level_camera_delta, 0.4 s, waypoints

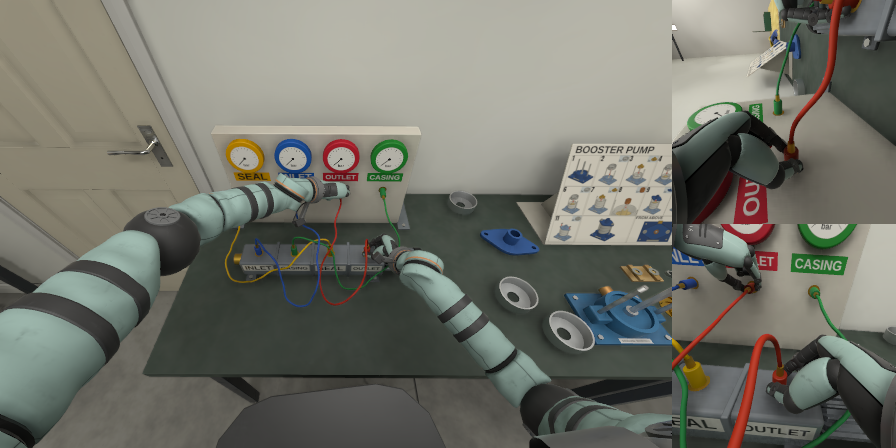R 85 584 416, -63 74 23, 30 -4 95, 0, tips 16 31 102, 14 51 106, 5 37 53. L 13 507 570, 13 66 74, -98 19 1, 2, tips 16 -30 103, 14 -51 105, 6 -38 52. Base. Head -6 47. Camera 658, 0 75 66, 100 0 0

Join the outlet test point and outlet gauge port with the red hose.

R502498504499500499499t502530482i509460474m500500500 L500500498500499500498t502466480i507536477m500500501 B500500500
